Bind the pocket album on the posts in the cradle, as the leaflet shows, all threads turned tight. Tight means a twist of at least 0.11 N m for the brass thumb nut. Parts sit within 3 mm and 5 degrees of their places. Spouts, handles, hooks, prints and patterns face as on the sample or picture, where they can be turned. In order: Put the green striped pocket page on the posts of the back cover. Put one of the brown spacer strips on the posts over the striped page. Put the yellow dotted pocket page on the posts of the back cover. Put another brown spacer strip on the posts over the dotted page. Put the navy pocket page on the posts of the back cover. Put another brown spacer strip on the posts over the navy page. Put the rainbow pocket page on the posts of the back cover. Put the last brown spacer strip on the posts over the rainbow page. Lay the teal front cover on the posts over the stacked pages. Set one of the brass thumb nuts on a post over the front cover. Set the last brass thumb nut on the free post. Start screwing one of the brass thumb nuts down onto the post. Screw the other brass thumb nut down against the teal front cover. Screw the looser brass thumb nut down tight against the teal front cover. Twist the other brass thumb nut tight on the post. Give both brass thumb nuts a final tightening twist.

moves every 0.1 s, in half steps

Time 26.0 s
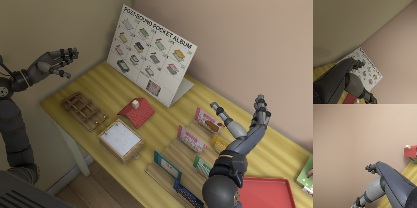C553 R550623348483492598599500517096t515488623i521606624m504606625r487607622l472604602e556699269 L431650410600502501501497400096t515512623i521394624m504394625r487393622l472396602e388716340

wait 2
Ri501500500r500489501l500498501
Ri502500500m501500500r500458494l502476507
Rm502500500r502436467l506446496
Rm502500500r503448447l507438468
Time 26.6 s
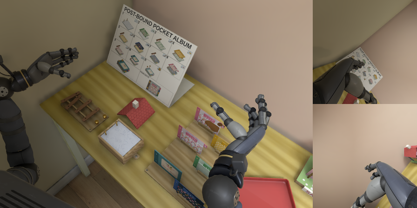C553 R550623348483492598599500517096t515488623i523605624m505606625r488565615l474579609e556699269 L431650410600502501501497400096t515512623i521394624m504394625r487393622l472396602e388716340

Ri501500500r502476454l504461454
Rr501496475l502487462
Rr500500493l500501484
Rl501500495
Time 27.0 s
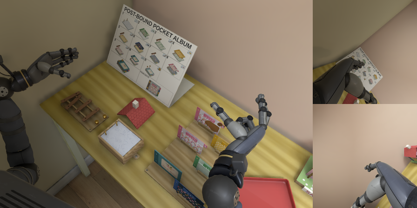C553 R550623348483492598599500517096t515488623i524605624m506606625r490540569l478539563e556699269 L431650410600502501501497400096t515512623i521394624m504394625r487393622l472396602e388716340

Rr500500498 Lm500502500
Rl500500498 Li498500500m500519499r500511501l500502501
Li496500500m500544485r500542494l502524507
Rl500500499 Li495500500m502556462r502564467l506554496
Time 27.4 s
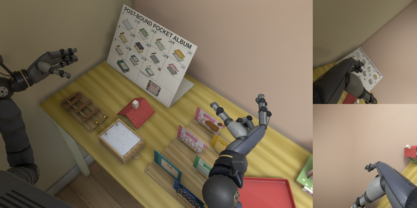C553 R550623348483492598599500517096t515488623i524605624m506606625r490540566l478539560e556699269 L431650410600502501501497400092t515512623i519394624m504415623r487408622l472401605e388716340

Lm502543456r503553448l507562468
Li498500500m502519467r502525453l504539454
Lr501504475l502513462
Lm500501494l500499483
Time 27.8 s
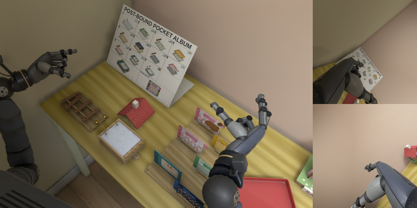C553 R550623348483492598599500517096t515488623i524605624m506606625r490540566l478539560e556699269 L431650410600502501501497400071t515512623i516395624m506456578r490460568l478461563e388716340

Lm500500496r500499497l501500495
R500496500 L500496500r500500498
R500488500e500488500 L500486500l501500499e500488500
R500474500e499474498 L500474500l500500499e501474497
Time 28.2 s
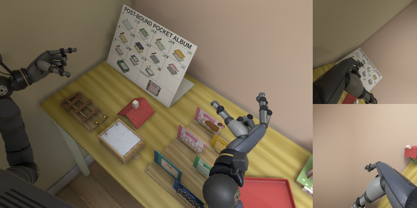C553 R550621348483492598599500517096t515488623i524605624m506606625r490540566l478539560e556698269 L431647410600502501501497400072t515512623i516395624m506456575r490460566l479461560e388715340

R499462498e499462498 L499464498e501462497
R499454498e501456502 L499454498e498456501
R500446500e503448510 L500446500e497452508
R500450500e501452506 L500450500e498454505
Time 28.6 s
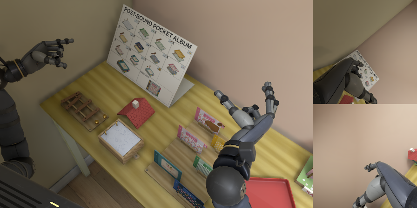C553 R550610348483492598599500517096t515488623i524605624m506606625r490540566l478539560e557688270 L431637410600502501501497400072t515512623i516395624m506456575r490460566l478461560e388705341

R500458500e500458500 L500458500e500458500
R500460500e499460498 L500460500e500460500
R500460500e500460500 L500458500e500460500
R500458500e500458500 L500458500e500458500
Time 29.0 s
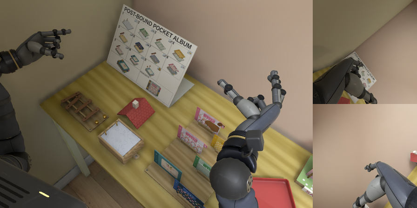C553 R550603348483492598599500517096t515488623i524605624m506606625r490540566l478539560e557679271 L431629410600502501501497400072t515512623i516395624m506456575r490460566l478461560e388696341

R500458500e500458500 L500458500e500458500
R499460498e499460498 L500460500e500460500
R499460498e499462498 L499460498e502460499
R502460499e499460498 L499460498e501460497
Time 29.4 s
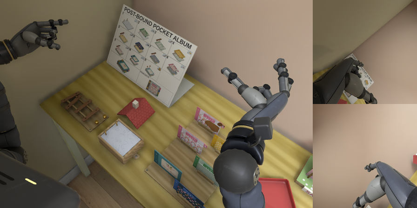C553 R550592348483492598599500517096t515488623i524605624m506606625r490540566l478539560e557670271 L431619410600502500501497400072t515512623i516395624m506456575r490460566l478461560e388687341

R502458499e500458500 L500458500e500458500
R500458500e500458500 L500458500e498458501
R500460500e499460498 L500460500e500460500
R500468500e498466492 L500468500e504464494
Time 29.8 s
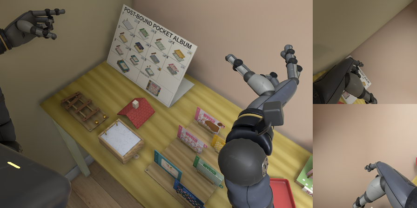C553 R550585348483492598599500517096t515488623i524605624m506606625r490540566l478539560e557661270 L431611410600502500501497400072t515512623i516395624m506456575r490460566l478461560e388678341

R499480498e497478490 L500480500e505474491
Re497490495 Le502488495
R500498500
hold
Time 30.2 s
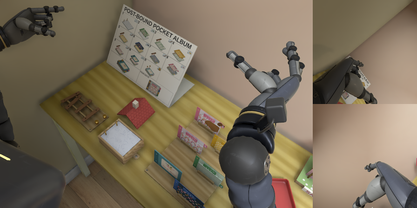C553 R550582348483492598599500517096t515488623i524605624m506606625r490540566l478539560e556658269 L431609410600502501501497400072t515512623i516395624m506456575r490460566l478461560e388675340

hold
hold
B501500502
B509500512
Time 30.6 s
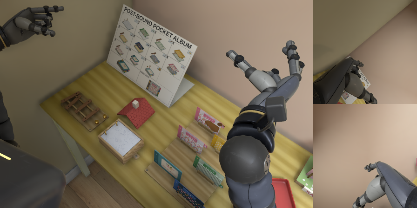C553 R550582348483492598599500517096t515488623i524605624m506606625r490540566l478539560e556658269 L431609410600502501501498400072t515512623i516395624m506456575r490460566l478461560e388675340

B521501528
R502502510 L501502506 B529501538
B526501532
B514500516
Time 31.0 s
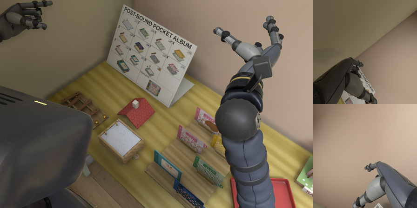C553 R546583370474493596596501526096t515488623i524605624m506606625r490540566l478539560e559658288 L421610419599502510511497401072t515512623i516395624m506456575r490460566l478461560e386675343

R498496488 L499494492
hold
hold
hold
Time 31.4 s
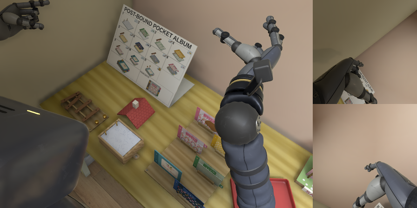C553 R546581366474492596596500526096t515488623i524605624m506606625r490540566l478539560e560658289 L421608416599502510510498401072t515512623i516395624m506456575r490460566l478461560e386675344

hold
hold
hold
hold
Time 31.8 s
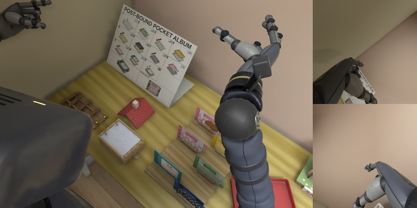C553 R546582367474492596596500526096t515488623i524605624m506606625r490540566l478539560e560658290 L421608417599502510510497401072t515512623i516395624m506456575r490460566l478461560e386675344

R504520488495498498500t500507501i500490501m500493500 L502510495502504506500t500496501i500503501
R507546485489494493500t500512501i500485501m500488500 L506528500505508513500t500483504i500516504m500500497r500499498l500500498
R513566476484490491500t500512501i500486500m500488500 L511542496507514519500t500494502i500506502m500500499r500499500l500500499
R515578465481488488500t500513500i500489500m500488500e527524397 L514548491509518524500t500502500i500498500l501500500
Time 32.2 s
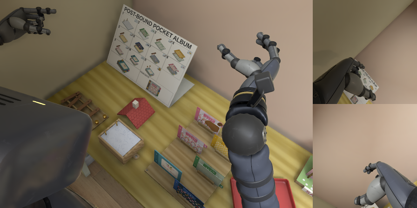C553 R548593364469503595595498531077t515500624i524590625m506594625r490540566l478539560e562662280 L423616416599512503503502400057t515503626i516404627m506456573r490460565l478461559e384675342

R515586460478486487500t500512500i500488500m500488500e527518382 L513552489510518526500m500500501r500500501
R514588463478486487500t500513500i500487500m500488500e520510380 L513552489510518526500m500500501
R515588465479488489500t500513500i500488500m500488500e514502380 L512554493510518526500i499498499
R515588465479488489500t500511500i500488500m500488500 L512554493510518526500
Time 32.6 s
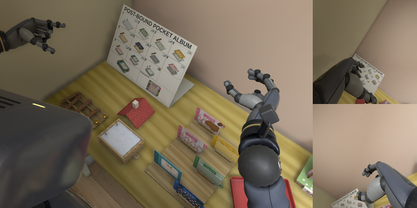C553 R551613355461521590591495541047t515515624i524575625m506580625r490540566l478539560e566665254 L426628414594532491488509401066t515509624i515400626m506456574r490460566l479461559e380675340

R515588465478486487500t500510500i500488500m500488500 L514556491510518526500
R515586465478486487500t500509500i500495500m500488500 L514554491510518526500i500497499
R515586465478488487500t500509500i500495500m500495500 L514554491508518527500
R513588466478488487500t500503500i500497500m500495500 L514554493508518527500
